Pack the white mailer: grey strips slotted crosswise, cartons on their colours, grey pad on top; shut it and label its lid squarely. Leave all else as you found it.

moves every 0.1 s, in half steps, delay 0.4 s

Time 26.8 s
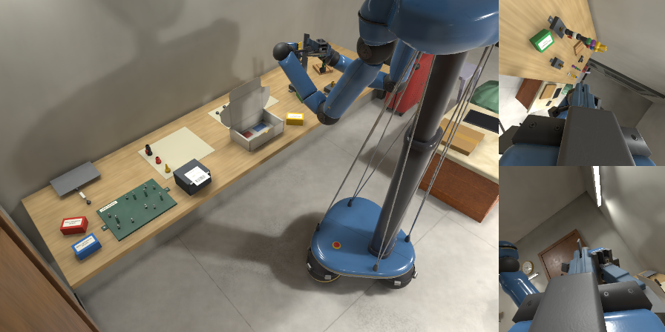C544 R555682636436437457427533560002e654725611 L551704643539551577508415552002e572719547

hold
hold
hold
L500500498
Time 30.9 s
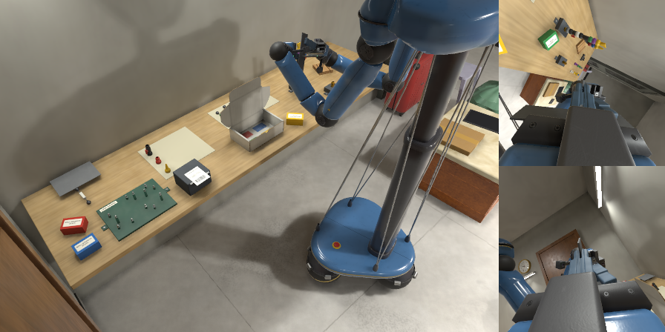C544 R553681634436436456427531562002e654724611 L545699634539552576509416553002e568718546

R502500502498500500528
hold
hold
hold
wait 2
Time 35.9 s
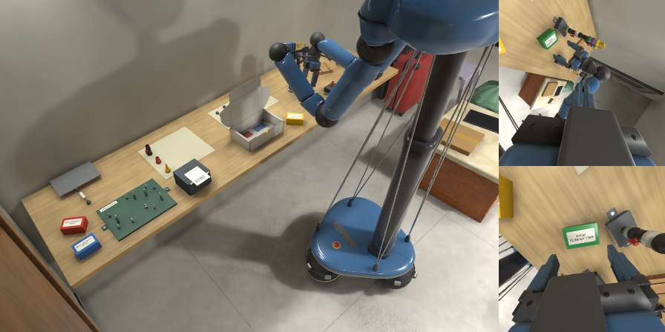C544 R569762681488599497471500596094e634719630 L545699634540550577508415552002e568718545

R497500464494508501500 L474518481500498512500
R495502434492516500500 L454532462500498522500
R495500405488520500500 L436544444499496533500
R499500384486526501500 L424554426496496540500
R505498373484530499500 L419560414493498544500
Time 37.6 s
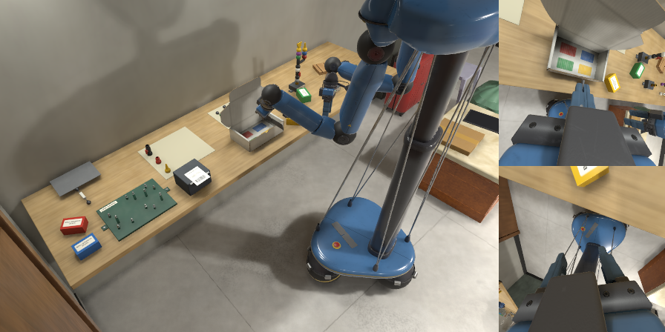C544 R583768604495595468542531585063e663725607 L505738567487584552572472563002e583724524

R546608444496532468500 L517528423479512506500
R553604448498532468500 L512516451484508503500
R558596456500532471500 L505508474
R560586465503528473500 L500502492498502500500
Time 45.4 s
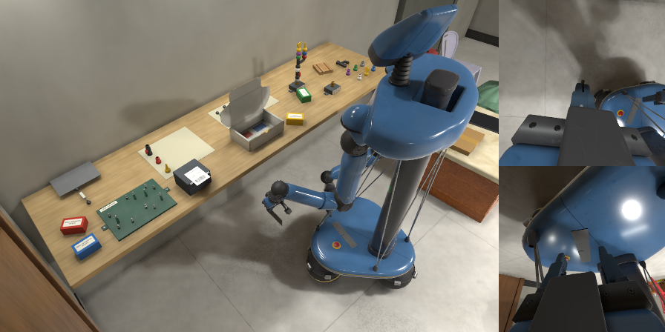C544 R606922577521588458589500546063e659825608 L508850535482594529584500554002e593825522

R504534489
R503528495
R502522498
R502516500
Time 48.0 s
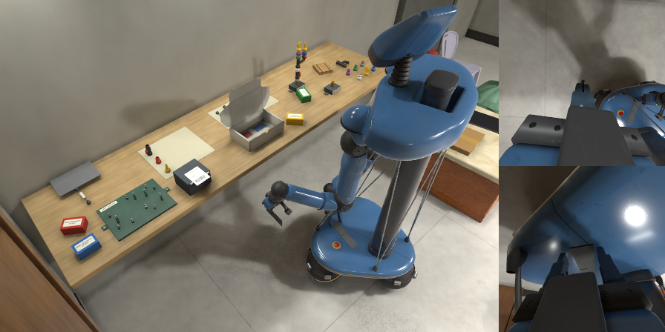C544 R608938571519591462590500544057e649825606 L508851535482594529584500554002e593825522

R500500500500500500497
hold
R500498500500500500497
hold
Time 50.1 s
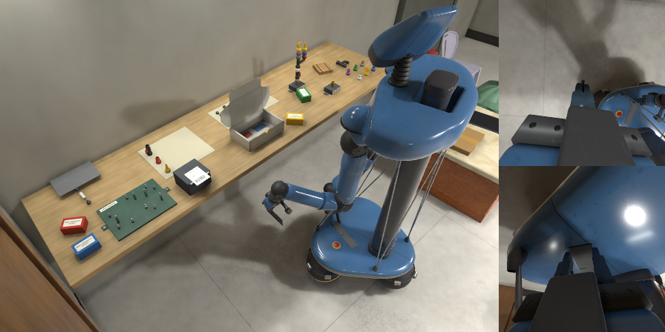C544 R608936572519591462590500544039e651825606 L509853538484595528582497558002e594825522

R494470603511496504500 L553584581489460474500
R496474621513494505500 L562586573485460476500
R501476628511494506500 L570584565482458479500
R506476629511494506500 L579584557478458484500
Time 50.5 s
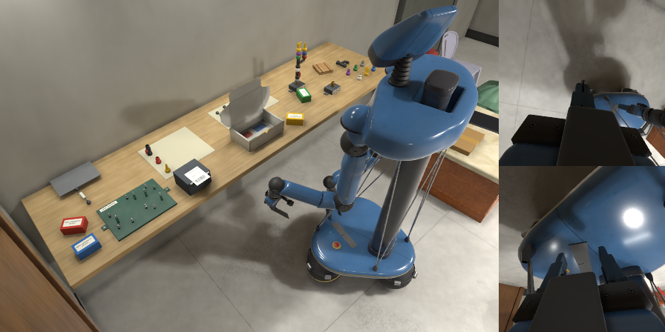C544 R607928583517592465589500546063e660825608 L516869554497598521562485577002e594825522

R519476625511494504500 L585584546476460491500
R534474618506494501500 L589584537474460493500
R553472610502496498500 L594580530475462497500
R568472605497496496500 L596574530475464499500
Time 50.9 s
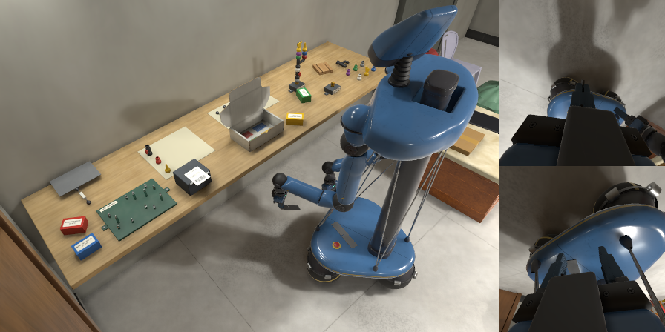C544 R607922610514595473587501549063e664825606 L531888569508599507533491594002e594825522

R578470603495496495500 L600566533477464497500
R579470600495498495500 L606556538476464495500
R579468600497498495500 L613546542476466491500
R577470597497496495500 L617536542477468488500
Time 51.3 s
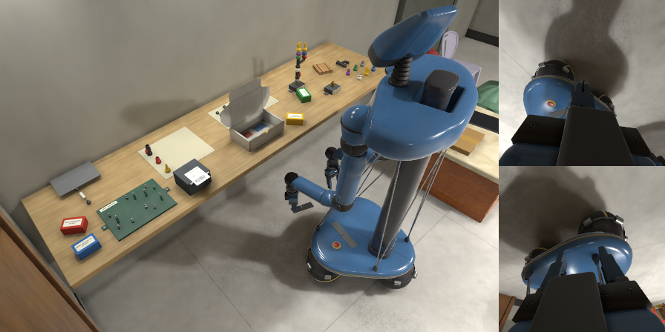C544 R618916635515595474586501551063e664825603 L551906576511599489505510599002e593825522

R566474585495496495500 L619526531476468491500
R554480567 L616520517472470493500
R535486544499498496500 L599516496474476495500
R517492523 L579514476480484494500
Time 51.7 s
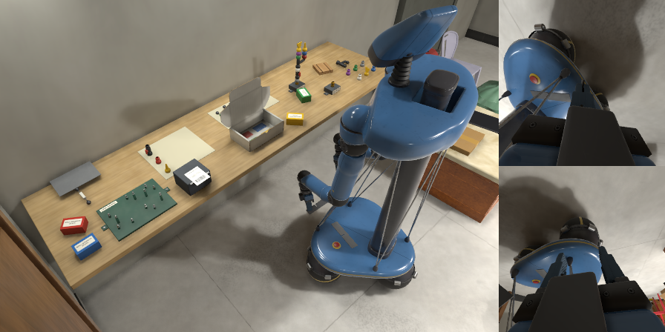C544 R635909656518594470585501553063e659825607 L576917585520595475481529594002e589824533

R506496509 L557514458486492491500
L540514447490498490500
L533514440490500490500
L529514441492500489500
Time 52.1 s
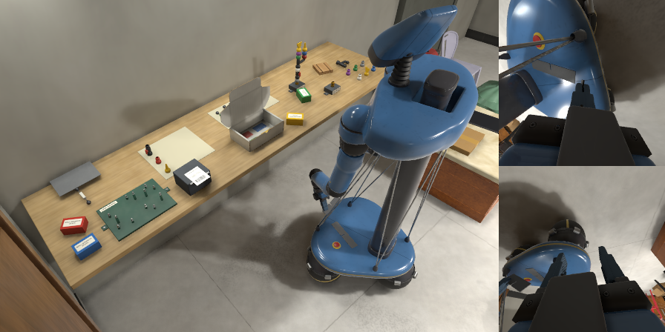C544 R643906666520593469584500554063e656825613 L597921584528588461466547582002e590823542

L529514441492502489500
L529514441492502489500
L526512448492502491500
L520510459494500493500
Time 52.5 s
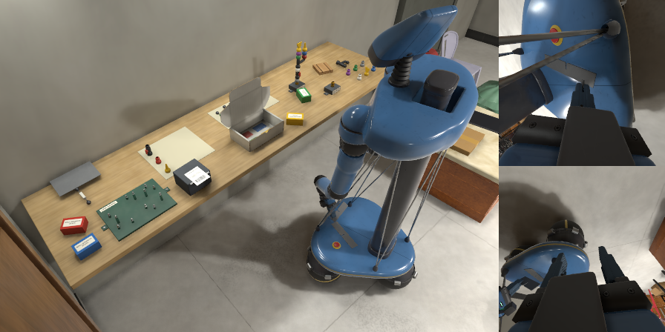C544 R643906667520593469584500554063e656825613 L605925571535582455470555578002e591824538

L513506473497500495500
L507504484
hold
hold
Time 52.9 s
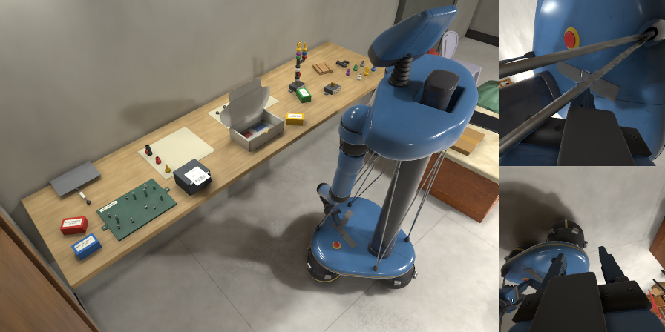C544 R643906667520593469584500554063e656825613 L611928560539577450474561575002e592824534

hold
hold
L500500500
hold
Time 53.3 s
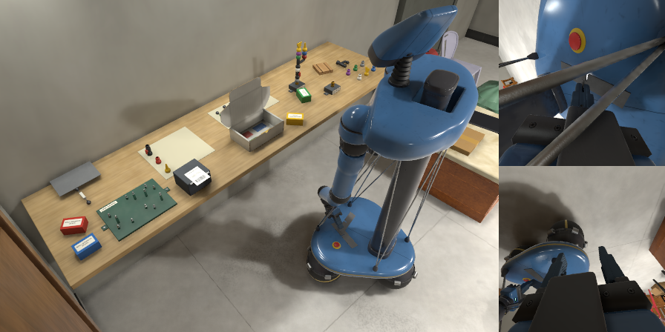C544 R643906667520593469584500554063e656825613 L612928558540577450475562575002e592825533

hold
L500502500
L502506498498500500500
L504508497
L504508497
L504508497
L504508497
L502506500
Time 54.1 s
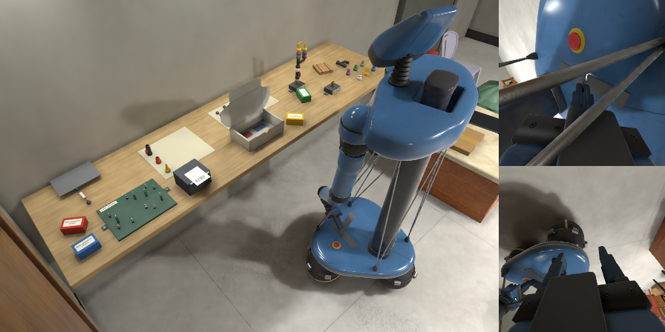C544 R643906667520593469584500554063e656825613 L612929558540576449475562574002e592824535

L502504500
L500502500
L500502500
L500502500
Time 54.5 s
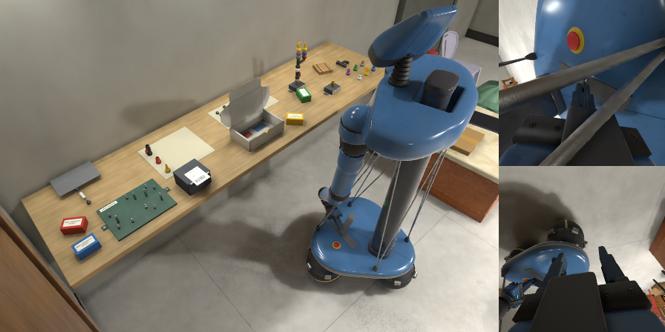C544 R643906667520593469584500554063e656825613 L613931557540576449475562574002e592824537

hold
L500502500
hold
L500502500
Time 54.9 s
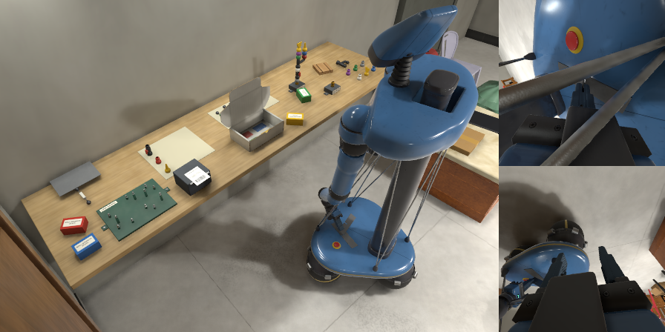C544 R643906667520593469584500554063e656825613 L613932557540576449475562574002e592824538

L500502500
L500502500
hold
L500504500
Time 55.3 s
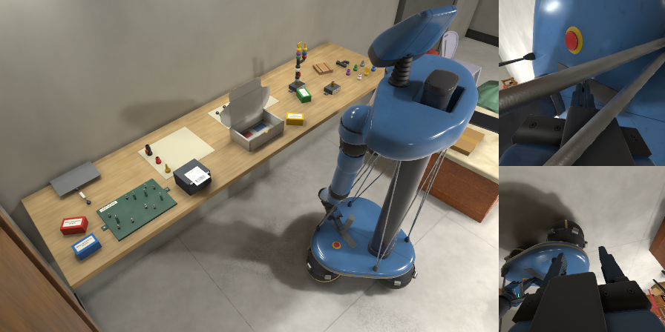C544 R643906667520593469584500554063e656825613 L613932557540576449475562574002e592824539

hold
L500500500
hold
hold
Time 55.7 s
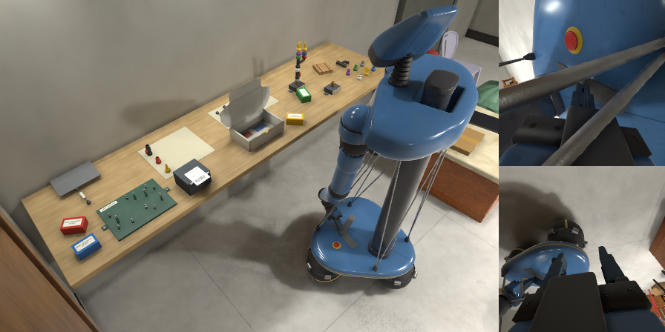C544 R643906667520593469584500554063e656825613 L613932557540576449475563574002e592823540

hold
hold
hold
hold
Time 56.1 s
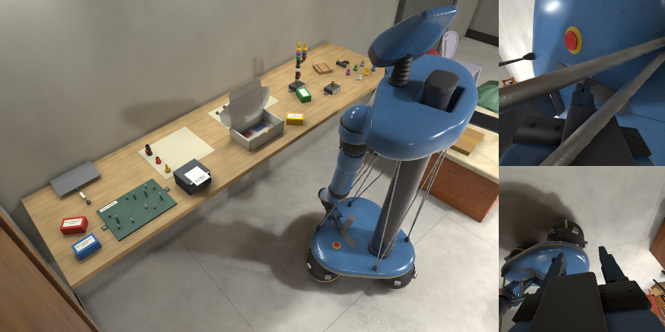C544 R643906667520593469584500554063e656825613 L613932557540576449475562574002e592824539

L500500500
L498502502
L497502505502500500500
L496502509
L494502511504500501500
L491502516506500501500
L488502521506498501500
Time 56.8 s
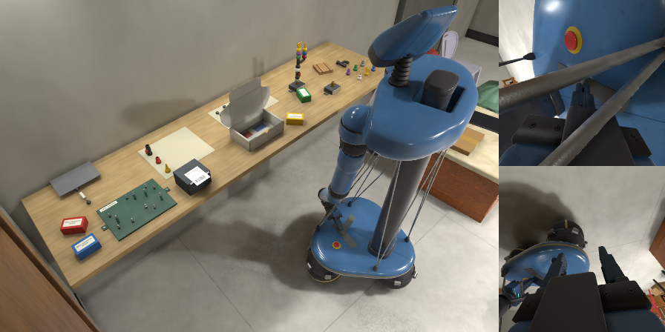C544 R643906667520593469584500554063e656825613 L613932558541576449475563574002e592823540

L485500527509498502500
L485500527509498502500
L487500525508496500500
L485500526508496500500
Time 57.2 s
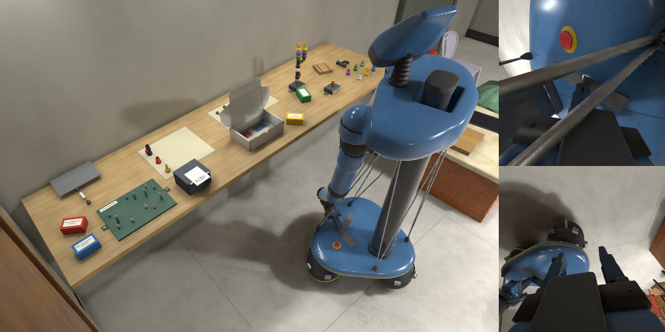C544 R643906667520593469584500554063e656825613 L611933561541577452475560576002e591823541

L488500523507498503500
L491500518505500503500
L494500511504500501500
L497500507
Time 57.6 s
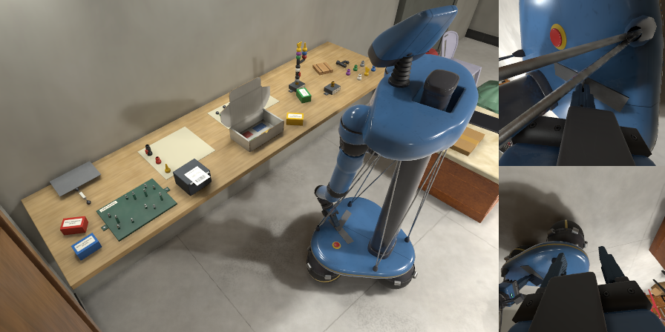C544 R643906667520593469584500554063e656825613 L608932566542580457473556578002e590823541

L498500502
hold
hold
hold
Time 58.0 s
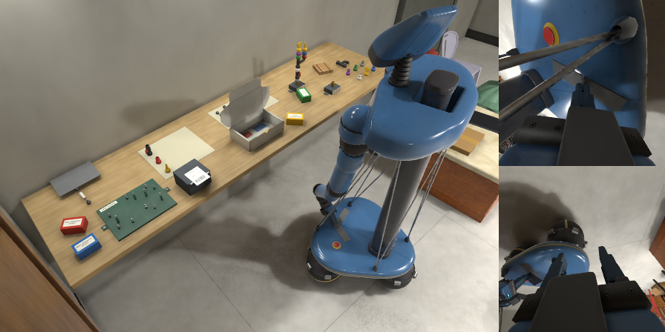C544 R643906667520593469584500554063e656825613 L606932569541582459472554580002e590823542

hold
L499500504502498502500
L498500511
L496500519505496503500
L493500528507492505500
L492500532509490506500
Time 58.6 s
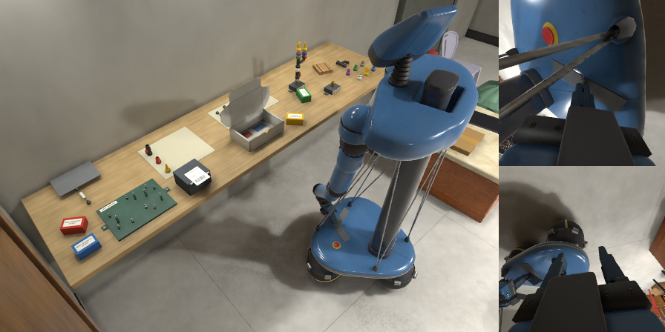C544 R643906667520593469584500554063e656825613 L606932569541582460471553580002e590823541

L491500538511490506500
L491500538511492506500
L492500540512492508500
L494500540510490508500
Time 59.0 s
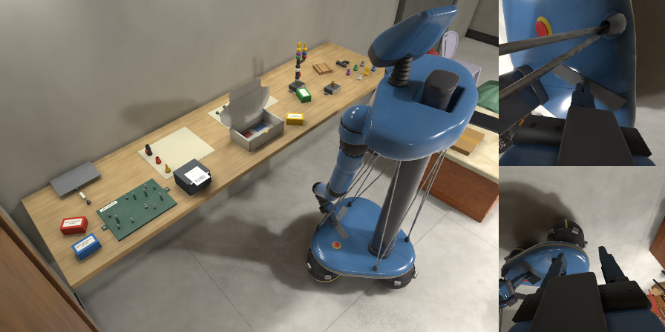C544 R643906667520593469584500554063e656825613 L605932575540585466466548580002e590823541

L496500540509490506500
L500500539509492506500
L505500536507494507500
L511500534507496507500
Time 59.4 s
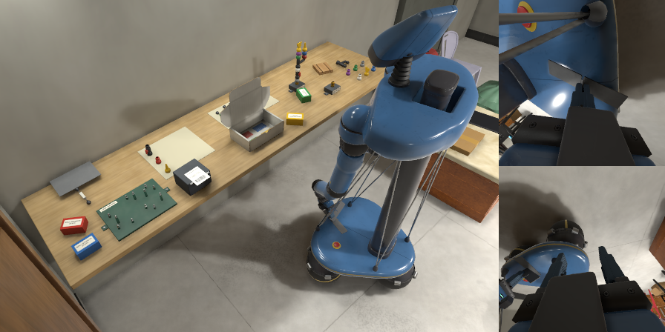C544 R643906667520593469584500554063e656825613 L603932583538589475458541581002e590823541

L513500532506498507500
L515500534506498507500
L515500534506496507500
L515500532504496507500
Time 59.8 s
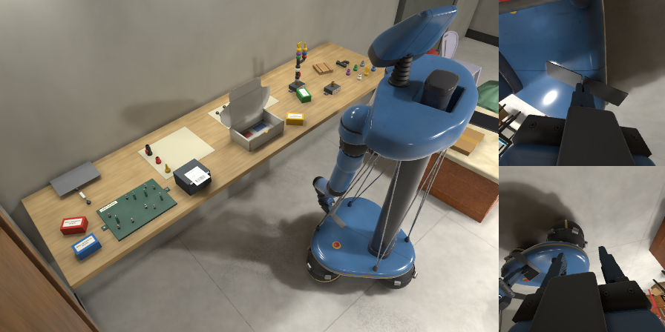C544 R643906667520593469584500554063e656825613 L604932591534592482452534581002e590823544

L513500534504496507500
L513500534506498507500
L512500530505498505500
L510500520503498504500
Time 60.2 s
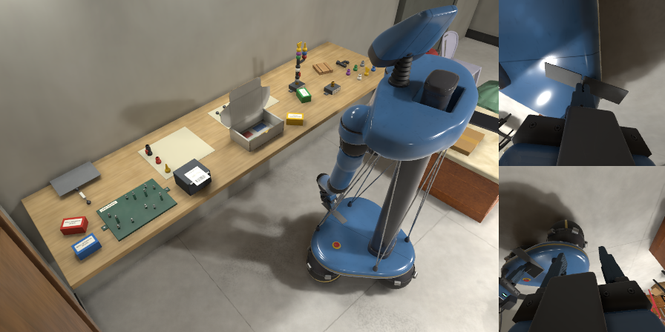C544 R643906667520593469584500554063e656825613 L607932598529595486449528581002e592821548

L507500515503498504500
L504500507
hold
hold
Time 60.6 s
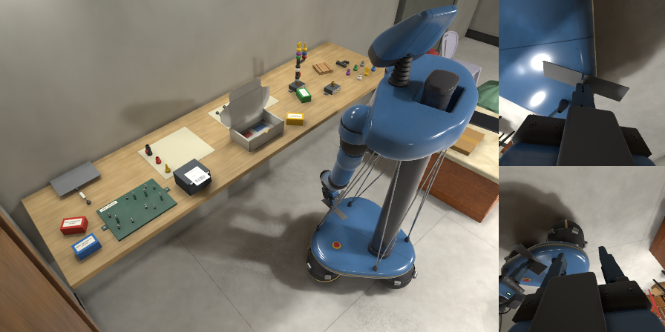C544 R643906667520593469584500554063e656825613 L610931605525596489446523581002e594820553

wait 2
L500498500
L498494500
L496486501
L492478502
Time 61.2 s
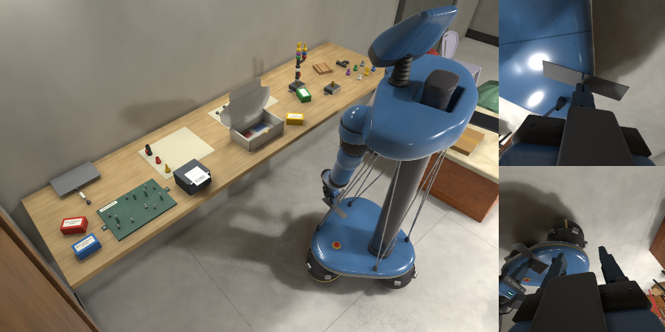C544 R643906667520593469584500554063e656825613 L610931606524596490445522581002e594820554

L484470499500502502500
R498500498500500500497 L470464494502504502500
R490504490 L448460484505508503500
R477508478502500502500 L427462470506514507500
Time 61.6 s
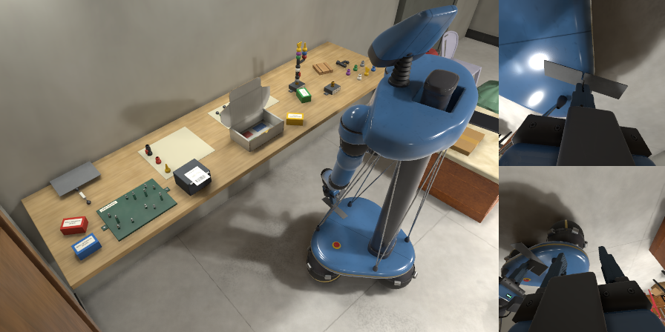C544 R643906667520593469584500554063e656825613 L609928606524596490445522581002e593821550

R455516460 L409466455506518509500
R435524442505500503500 L399466445508520511500
R422532426505500505500 L395460444510524510500
R412536420505500505500 L394454452513526512500
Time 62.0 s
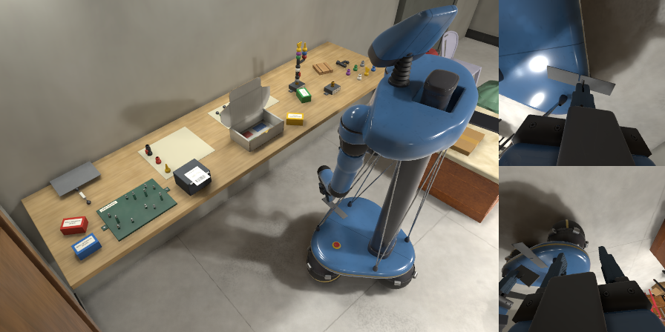C544 R641907664520593470584500554062e657825612 L598920602521597492450518585002e592824538

R410536416505500505500 L391446465515526511500
R408536417505500505500 L391440473516528511500
R412536420505500505500 L391436475519530513500
R419538424503500505500 L390432471520532516500
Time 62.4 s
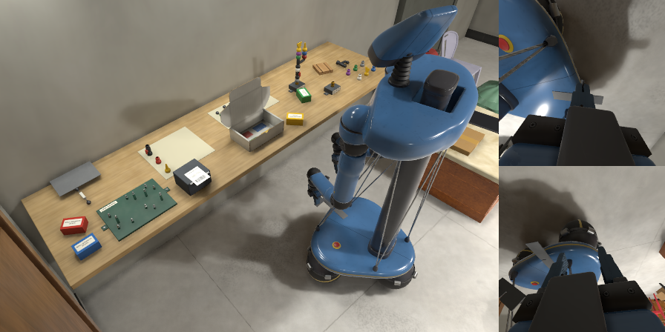C544 R624913649518595473584499554060e658825608 L576911591513599497464507593002e593825522

R438542437503500505500 L394430460516532519500
R458544451 L400430451512530520500
R480542469 L408430439509528523500
R495534485 L413428432505528525500
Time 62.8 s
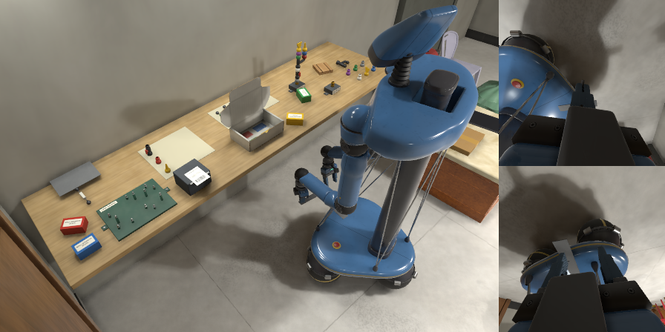C544 R605922632516596477584499555060e655825610 L552897585505599510486491599002e597825517

R499522494 L421426422502528528500
R500510498 L430426414500528529500
L439424408495528527500
R500500500 L450426406489526529500
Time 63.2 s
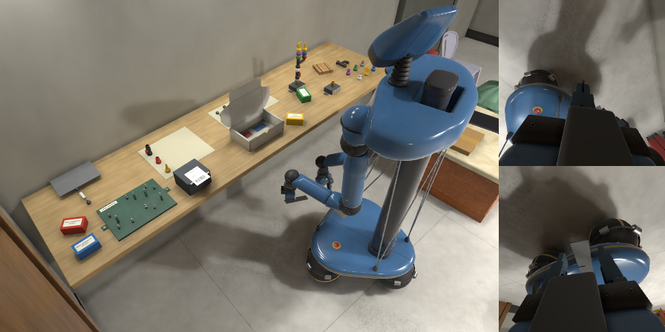C544 R600931624515596478584499555060e649825612 L531881572492598518510483598002e602825516

L462434414489522527500
L471446428490518520500
L482466451491512514500
L490482471493506507500
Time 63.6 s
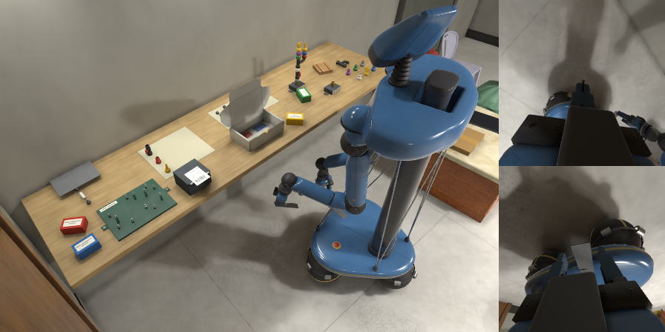C544 R600932624515596478584500555060e648825612 L518864553475595519533490594002e607824517

L498492488
hold
hold
hold
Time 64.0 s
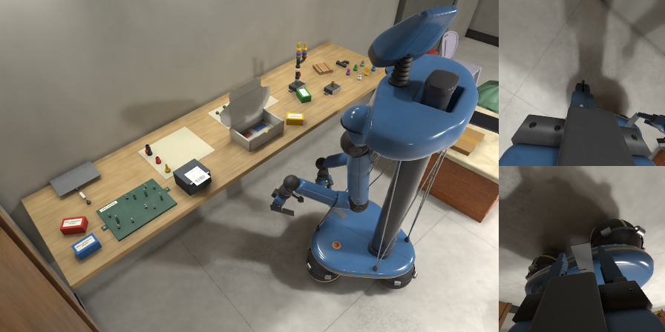C544 R600932624514596478584500555060e648825612 L514856541467593516542499591002e610824519

hold
R500504498500500500497
R500510498
R500520498
R499526496500500502497
R499528496
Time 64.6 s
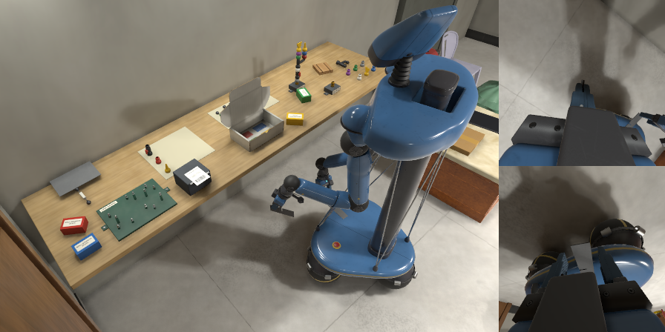C544 R600933624514596478584500555060e648824612 L514856541466593516542500591002e610824520

R502528498
R500524500
R500520500
R498512500
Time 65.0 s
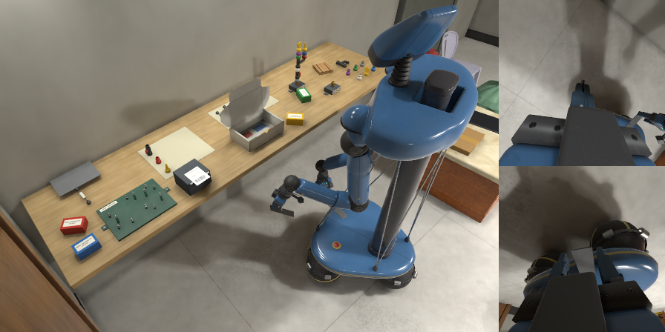C544 R600938623514597478584500554054e643824614 L514856541466593516542500591002e610824520

R500506500
hold
hold
R498498500500500500497
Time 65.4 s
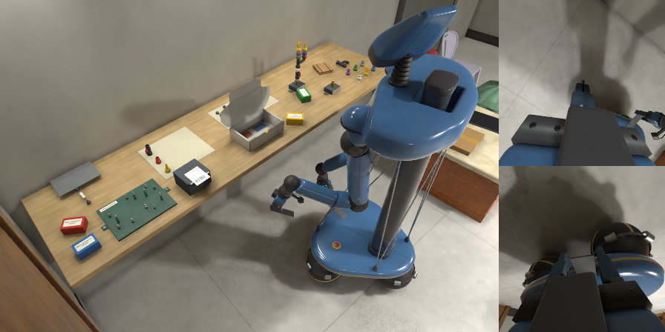C544 R599942623514597478584500554054e636822617 L514856541466593516542500591002e610824520

hold
R500500500
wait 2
R500500500500500500497
hold
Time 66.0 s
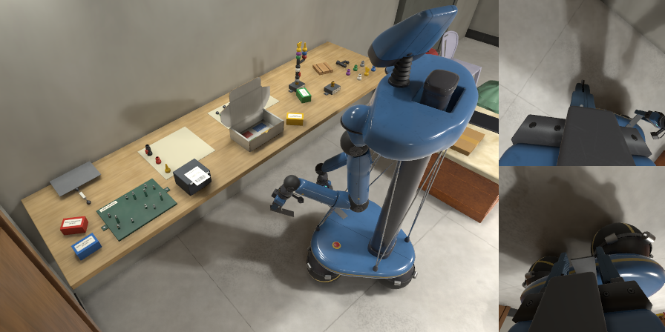C544 R600943623514597478584500555054e636822617 L514856541466593516542499591002e610824520

R500498500500500500497
hold
R500500500500500500497
hold
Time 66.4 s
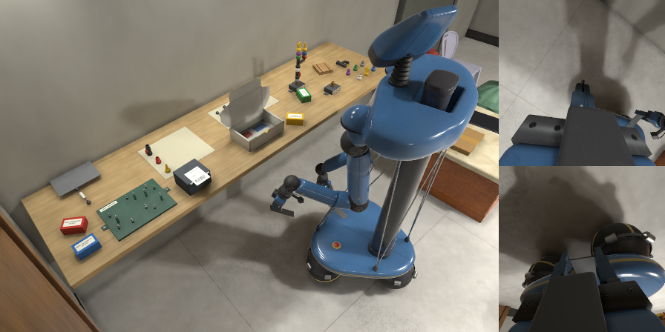C544 R600943623514597478584500555048e636822617 L514856541466593516542499591002e610824520

R500500500500500500497
hold
hold
hold
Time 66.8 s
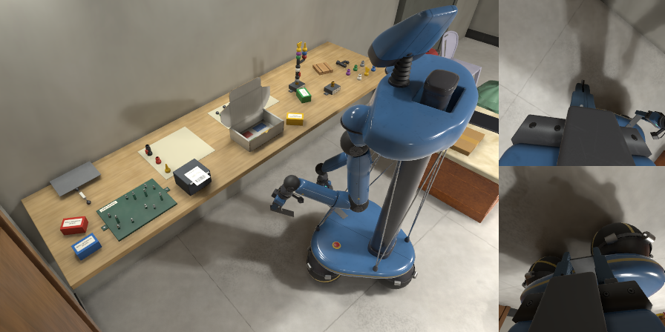C544 R600943623514597478584500555042e636822617 L514856541466593516542499591002e610824520

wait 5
R500496500
R500492500
R500484500
R498476502
R497464505
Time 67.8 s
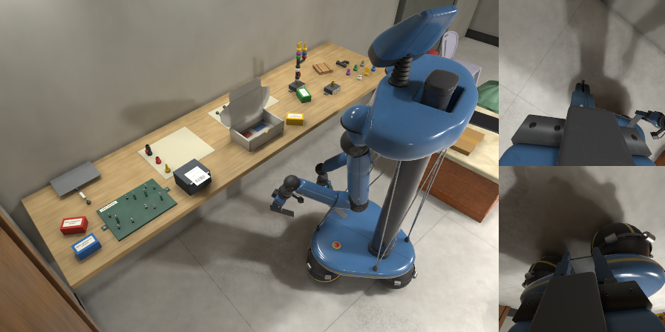C544 R600942623514597478584500555041e636822617 L514856541466593516542499591002e610824520

R497456507502500500500
R504452509504494499500
R510452510506486499500
R525458513510474498500
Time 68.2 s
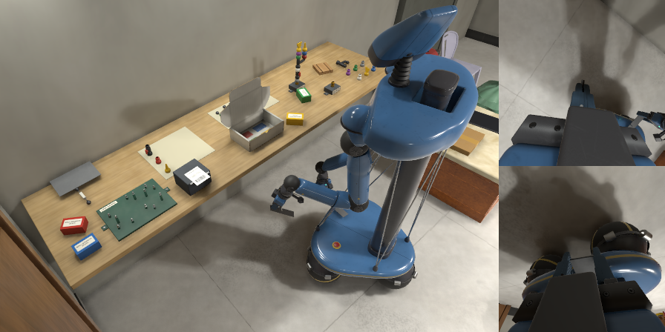C544 R599937624514597478584500555041e643824614 L514856541466593516542499591002e610824520

R536464515516464497500
R544464518519458494500
R547462521521454494500
R548456525523454493500
